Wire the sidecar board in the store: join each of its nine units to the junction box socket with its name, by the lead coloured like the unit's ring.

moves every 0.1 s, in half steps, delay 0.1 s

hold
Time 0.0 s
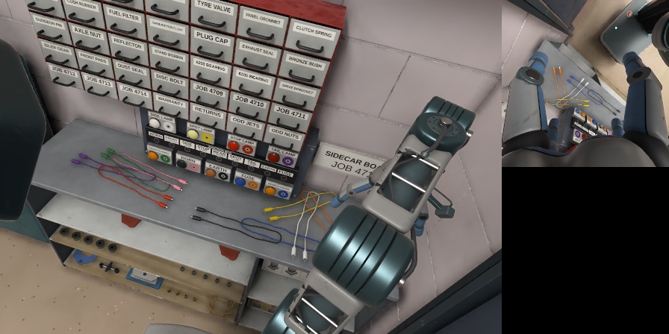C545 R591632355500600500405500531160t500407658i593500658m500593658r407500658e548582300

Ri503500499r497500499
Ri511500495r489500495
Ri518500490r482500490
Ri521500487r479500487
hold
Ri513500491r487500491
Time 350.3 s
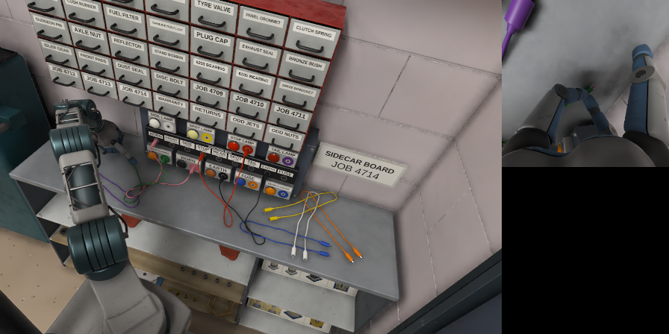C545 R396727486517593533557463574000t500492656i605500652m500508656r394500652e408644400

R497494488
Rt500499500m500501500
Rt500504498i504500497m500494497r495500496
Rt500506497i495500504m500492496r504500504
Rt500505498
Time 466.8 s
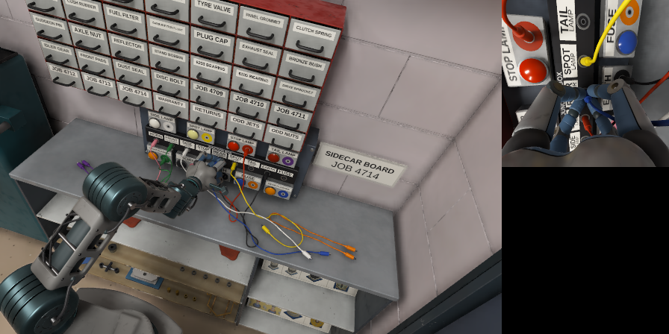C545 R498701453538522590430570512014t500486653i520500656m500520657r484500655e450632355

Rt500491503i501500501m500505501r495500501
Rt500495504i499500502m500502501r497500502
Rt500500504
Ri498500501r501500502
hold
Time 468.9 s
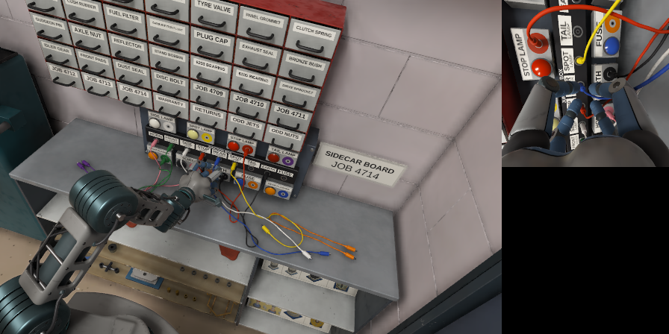C545 R494700439538524589428568513033t500474657i522500658m500526657r478500658e447628344

R504460431497520554500
R510454432495524565500
R523460437494528567500
R537472441494532567500e468462479
R555488449493538564500e489474507
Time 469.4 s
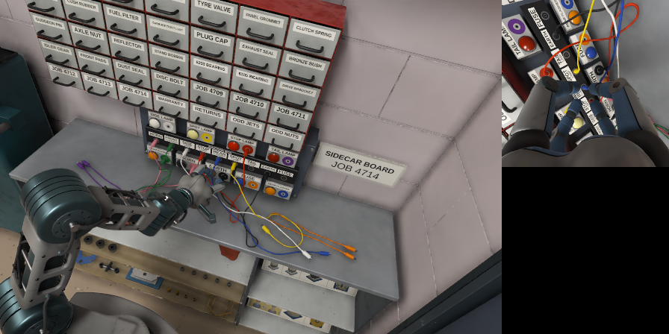C545 R496690419537548579407522530033t500474657i522500658m500526657r478500658e436610328

R574504457492542560500
R591516461492544558500
R600526463491546556500
R603530466491548554500
R603530466491550554500
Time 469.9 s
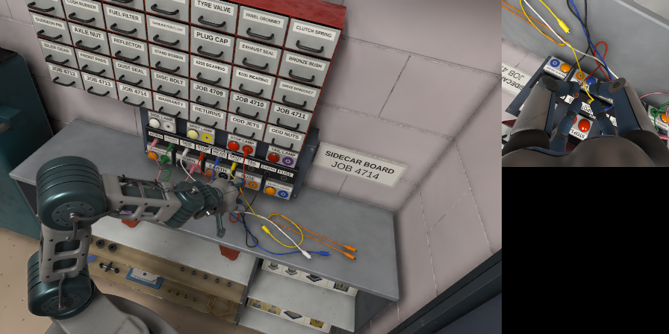C545 R518694407532573560427479565033t500474657i522500658m500526657r478500658e448610337

R605530466490550552500
R606530463489552548500
R604532464488556542500
R603532466484560537500
R601532469483562531500
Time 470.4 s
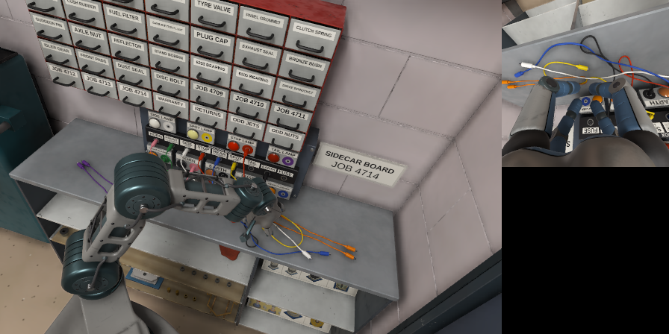C545 R543702398521589541474465590033t500474657i522500658m500526657r478500658e470615346

R601532469480562528500e598546538
R599530467480562526500
R596530470481560523500
R588528472482554521500
R575524477486546518500
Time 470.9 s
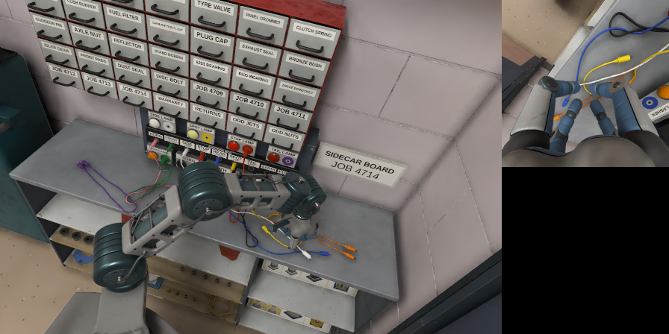C545 R570711389511598513536483592033t500474657i522500658m500526657r478500658e498627356

R558518484489536513500
R544514487492526508500
R531508490493518506500
R521506493495512505500
R509504496499506502500
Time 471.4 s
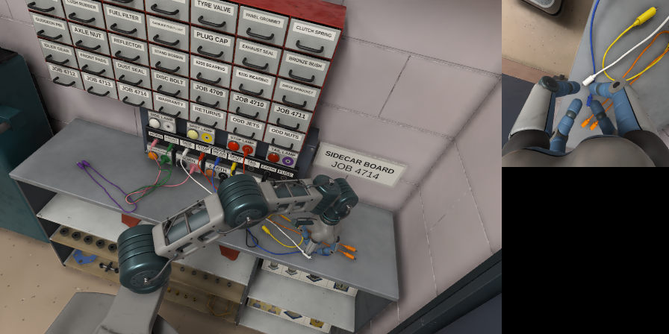C545 R585716384501600501564499577033t500474657i522500658m500526657r478500658e517637360

hold
R500498500
hold
R500504500t500504500i537500507m500495500r463500507
R501516498500502500500i602500480r398500480
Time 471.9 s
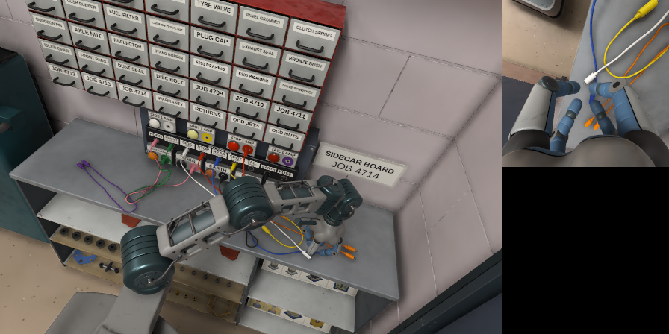C545 R586716384500600500566500575033t500474657i522500658m500526657r478500658e519638360

R503530497t500504500
R505542497500504500500t500502499i568500474m500496498
R503546497500504500500t500510496i521500487m500485493r478500487
R501540498t500503499i507500494m500495498r492500494
R502532500500502500500t500508496i498500502m500487494r502500502e500520502
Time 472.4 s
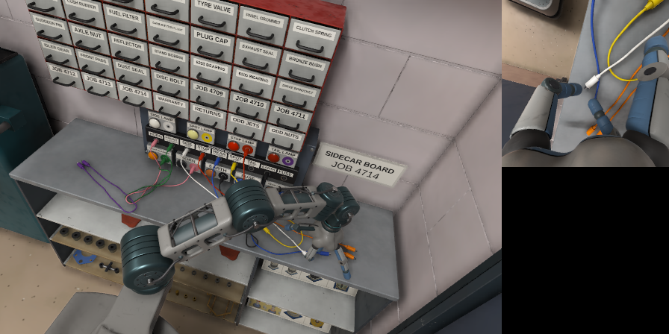C545 R587726383500600500568500574013t500483655i621500641m500515654r379500641e521642360

R498526500t500495503i503500497m500507504r497500498
R497522505t500502499i500500501m500497499r501500500
R492512508t500494503i503500497m500509504r497500497
R485504514t500497502m500506503
R483500516t500497502
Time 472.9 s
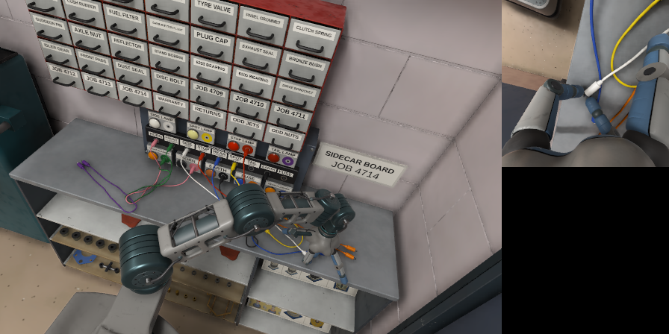C545 R586731384500600500568500573014t500482656i623500639m500515655r377500639e520645361

R485500514
R490506509
R497510503
hold
hold
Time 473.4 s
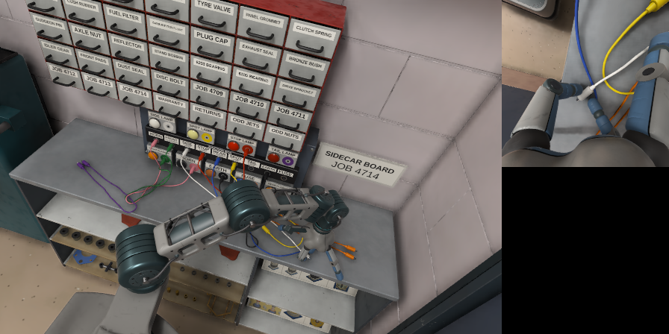C545 R583731387500600500568500573020t500480657i624500638m500520657r376500638e519644363

R498510500500500500500t500504500m500496500
hold
hold
Rt500504501m500496501
Rm500496501
